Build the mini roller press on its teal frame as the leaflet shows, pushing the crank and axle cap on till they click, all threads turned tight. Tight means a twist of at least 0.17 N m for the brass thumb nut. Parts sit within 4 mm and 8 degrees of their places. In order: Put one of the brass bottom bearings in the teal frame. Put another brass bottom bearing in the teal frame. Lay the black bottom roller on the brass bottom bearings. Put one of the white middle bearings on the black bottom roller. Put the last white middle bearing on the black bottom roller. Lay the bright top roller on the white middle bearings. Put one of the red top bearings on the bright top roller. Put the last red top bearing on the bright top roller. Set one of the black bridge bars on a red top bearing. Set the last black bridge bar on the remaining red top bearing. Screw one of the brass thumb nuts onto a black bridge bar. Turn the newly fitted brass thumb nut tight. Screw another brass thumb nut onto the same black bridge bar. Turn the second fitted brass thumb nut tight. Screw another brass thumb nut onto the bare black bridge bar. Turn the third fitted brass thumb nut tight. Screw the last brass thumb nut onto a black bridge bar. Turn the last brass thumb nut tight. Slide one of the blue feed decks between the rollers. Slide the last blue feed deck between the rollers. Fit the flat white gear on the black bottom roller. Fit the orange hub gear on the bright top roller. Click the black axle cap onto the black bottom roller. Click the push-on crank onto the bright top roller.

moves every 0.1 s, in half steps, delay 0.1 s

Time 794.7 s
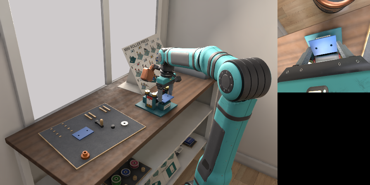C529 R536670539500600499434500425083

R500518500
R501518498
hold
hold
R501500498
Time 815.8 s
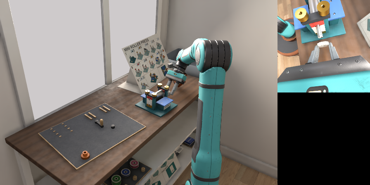C529 R544679570459578453425500566032

R485498475
R484498476500498500500
R488498481
R490498485
R490498485
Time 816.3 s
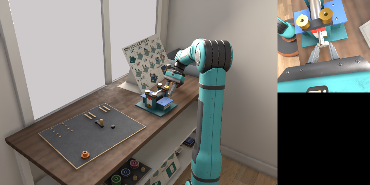C529 R541679566459578452424500565032

R489496484
R485496482
R484496479
R488496481
hold
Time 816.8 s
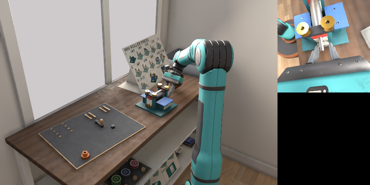C529 R538679563460578453424500565032

hold
hold
R499496497499500502510
R499496497499500502508
hold
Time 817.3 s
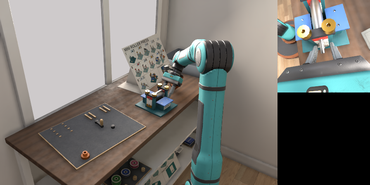C529 R537679562459578452424500565040

hold
R503494499
R511478509
R519458518
R521436519
R515420514
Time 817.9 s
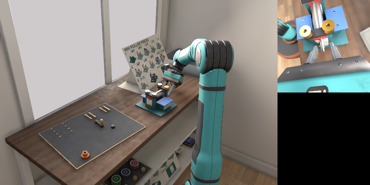C529 R539675564459578452424500565040

R507408504
R499404495501500498492
R480412472505498496500
R458426445510498492500
R435446413517500487500
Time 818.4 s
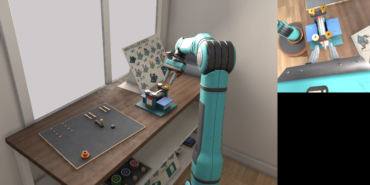C529 R540658565460578453424500565032

R420462392522500483500
R410476377523500481500
R406488375524500479500
R405496374524500479500
R405500374523500481500
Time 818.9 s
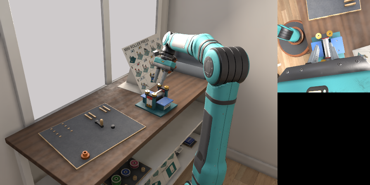C529 R521651540472590466424501565032

R406504375523500481500
R409508379522500483500
R413510384522500483500
R416510390521500484500
R418512394521500484500
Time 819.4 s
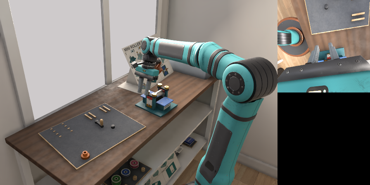C529 R501652515486597482424501565032

R421514398520500486500
R423516399518500485500
R423516402518500485500
R423516402518500485500
R423518399518500485500
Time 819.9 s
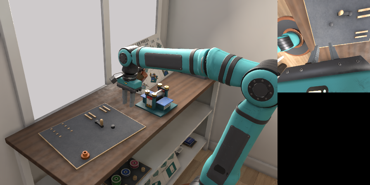C529 R486655495497600496424500565032

R421520398518500485500
R419524397519500483500
R417526396519500483500
R415530392519500483500
R414534387520500482500
